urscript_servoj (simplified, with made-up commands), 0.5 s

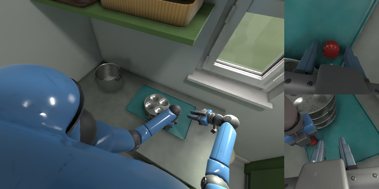R joints -1 16 82 49 -87 -77, 569 -43 177, 14 75 -64, 98 -18 0, 30. L joints -21 14 74 0 -88 -58, 489 55 33, 0 0 -100, -98 -18 0, 56. Torso joints 764. Base. Camera 93 39 901, 50 31 -81, 53 -85 0
right: servoj([-0.0088, 0.2879, 1.4290, 0.8550, -1.5222, -1.3366])
right: rq_move(172)
left: servoj([-0.3740, 0.2429, 1.2927, 0.0010, -1.5369, -1.0180])
left: rq_move(103)
set_torso([0.764])
set_base([0.000, 0.000, 0.0000])

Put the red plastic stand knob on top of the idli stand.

left: servoj([-0.3735, 0.2478, 1.2656, 0.0010, -1.5134, -1.0189])
left: rq_move(212)
set_base([0.000, 0.000, -0.0002])
